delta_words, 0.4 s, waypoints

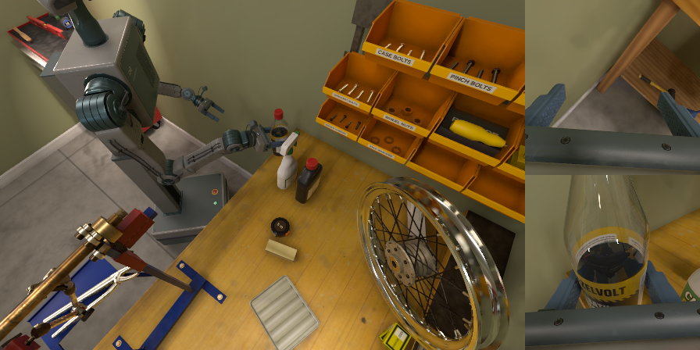R 28 816 699, 89 31 32, 34 0 -94, 68. L -313 1057 1086, 79 53 -31, -12 -36 -93, 110. Camera 1852, -5 85 53, 100 6 0

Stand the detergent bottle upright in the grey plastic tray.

R left 88 up 19 near 148 cw 26 tipleft 2 close 4 L right 0 tipaway 0
